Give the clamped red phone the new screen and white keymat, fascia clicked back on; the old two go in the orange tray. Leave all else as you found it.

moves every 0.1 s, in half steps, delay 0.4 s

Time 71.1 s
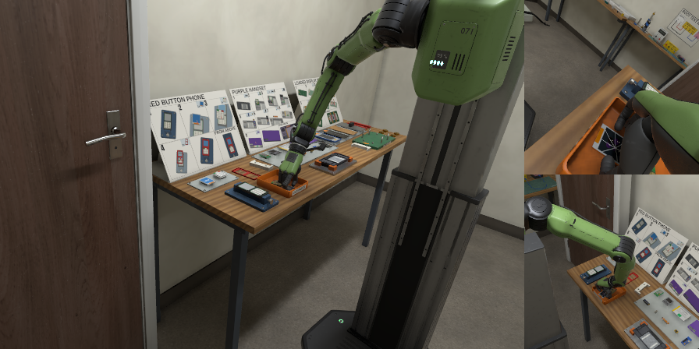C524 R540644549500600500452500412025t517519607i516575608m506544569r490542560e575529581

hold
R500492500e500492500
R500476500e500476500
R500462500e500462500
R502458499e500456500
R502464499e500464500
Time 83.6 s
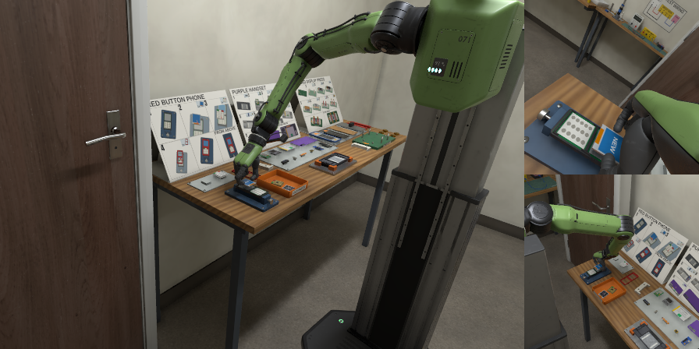C524 R501633530502600499438500421021t517522607i517571608m506545563r490542556e546524573

hold
hold
R501502498
R501512498e500514500
R500522500e498522499
R500522500e498522499
Re498510499
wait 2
Rt499507498i502492498r500501500
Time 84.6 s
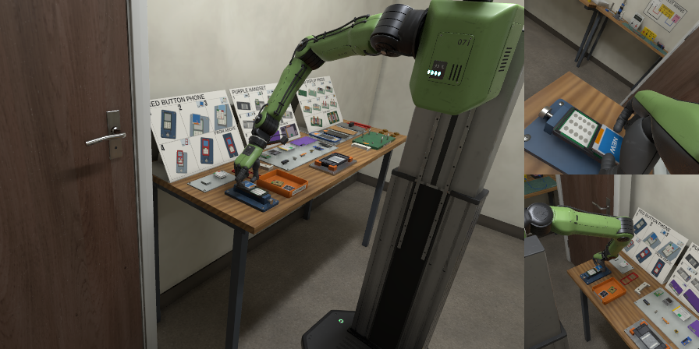C524 R501635530502600499438500421021t517522607i517571608m506545563r490542556e546526573

Rt500503499i501496499
Rt500499500i500501500r500499500
Rt500498500i500502500r500499500
Rt499497500i499503500
hold
Rt500499500
hold
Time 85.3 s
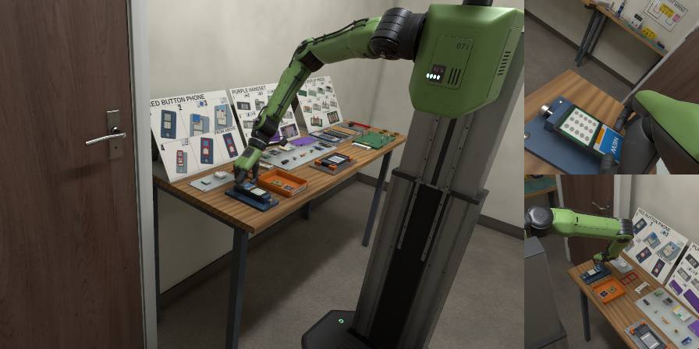C524 R501636530502600498438500421022t517521606i517571607m506545563r490542556e546527573

hold
R500498500i500501501
R500490500e500490500
R500480500e500482500
R500478500i500501500m500499503r500499503e500480500
Rm500499507r500499505
Rm500498507r500499505
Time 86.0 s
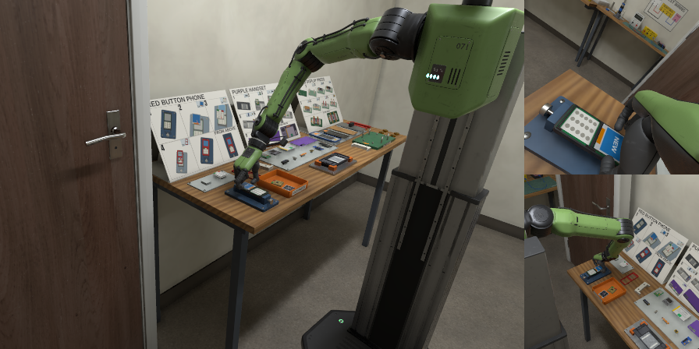C524 R501636530502600498438500421025t517519606i516574608m506545563r490542556e546528573

Rm500500506r500499506
Rm500500505r500499505
hold
R500500500t499499500i500501500r500500502
R493498508
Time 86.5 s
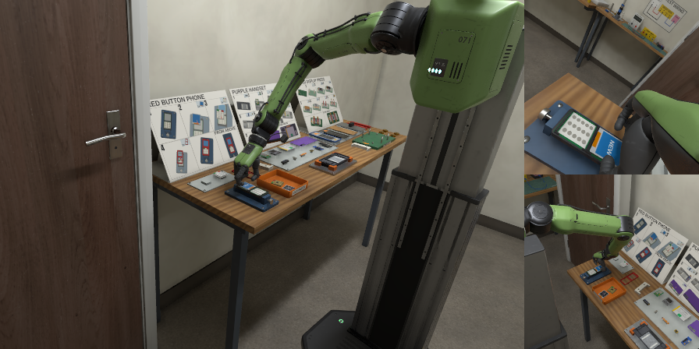C524 R501633530502600499438500421025t517519606i516575608m506543570r490541561e546524573

R484498518
R470494537
R460490553
R447482566
R444474571501500502500
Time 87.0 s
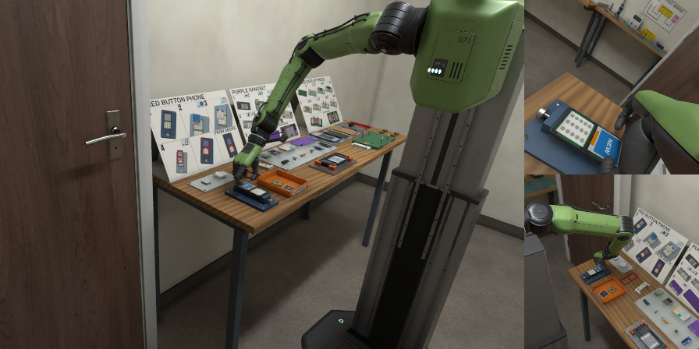C524 R500633531502600499438500421027t516518606i516576608m506543574r490540566e546524573

R441466572
R444458571501500502500
R447456568
R454456557502500501500
R467466540
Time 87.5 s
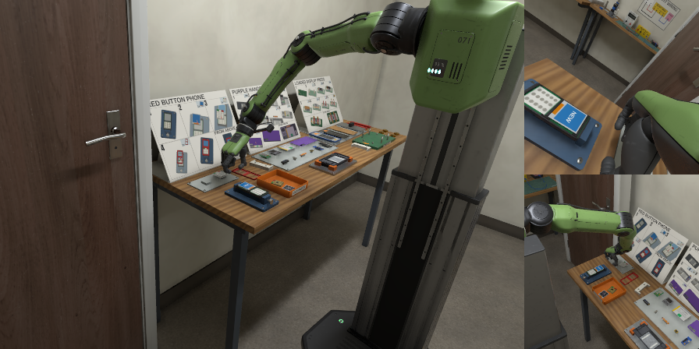C524 R488628546501600499438500421027t516518606i516576608m506543574r490540566e542522572

R480476525
hold
R499496504
hold
hold
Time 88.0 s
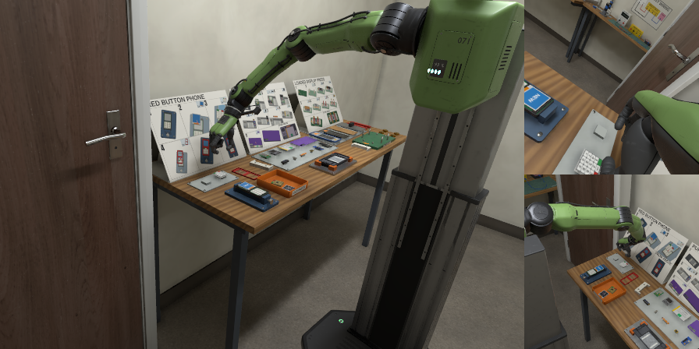C524 R476618561501600500438500421027t516518606i516576608m506543574r490540566e537519569

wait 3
R501500498501500502500
hold
R501500498500500500500
hold
hold
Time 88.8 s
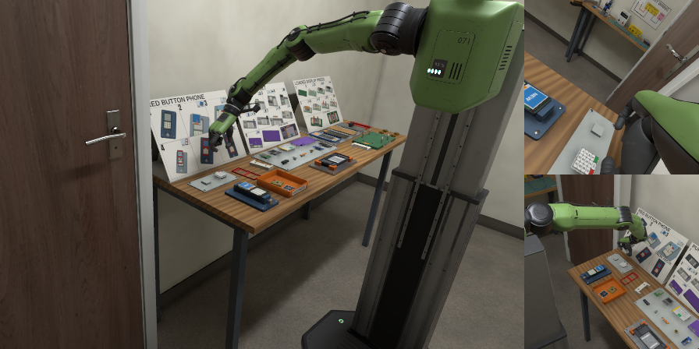C524 R475617562501600500438500421027t516518606i516576608m506543574r490540566e537518569

R499506502e500508500
R499518502e500520500
R500534500e500536500
R498548499e502544501
R498558499e506552502
R498556499e506552502
